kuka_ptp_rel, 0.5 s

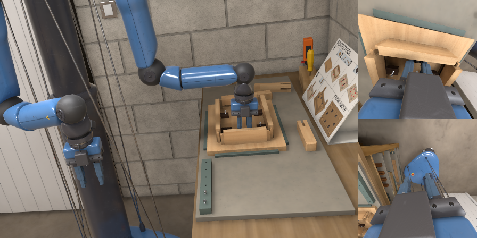R joints -20 -18 124 0 -106 50, 305 -134 167, 0 0 -100, -50 -87 0, 40. L joints 48 -3 93 0 -93 -88, 298 459 71, -3 -4 -100, -64 -77 5, 22. Torso joints 831. Base. Camera 1193 -375 753, -76 47 -44, 58 80 -13

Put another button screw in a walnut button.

R: PTP_REL {A1 0.09, A2 0.02, A3 -0.02, A4 0.02, A5 0.00, A6 -0.08}
L: PTP_REL {A1 -6.42, A2 -0.90, A3 18.70, A4 0.25, A5 -17.52, A6 6.65}
L: GRIP(24.7)
